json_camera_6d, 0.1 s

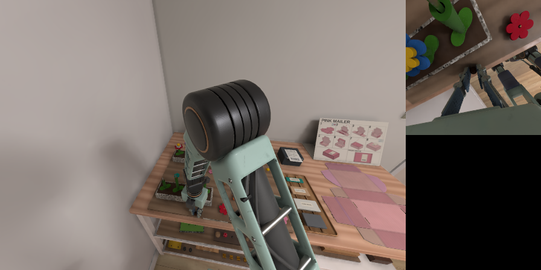R -33 373 653, 0 81 58, 92 23 -33, 19. Base. Camera 720, 0 -82 -58
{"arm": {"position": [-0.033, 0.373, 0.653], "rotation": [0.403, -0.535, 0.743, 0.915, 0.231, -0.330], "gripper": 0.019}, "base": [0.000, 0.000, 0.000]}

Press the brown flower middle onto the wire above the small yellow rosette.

{"arm": {"position": [-0.033, 0.373, 0.653], "rotation": [0.403, -0.535, 0.743, 0.915, 0.231, -0.330], "gripper": 0.011}, "base": [0.000, 0.000, 0.000]}
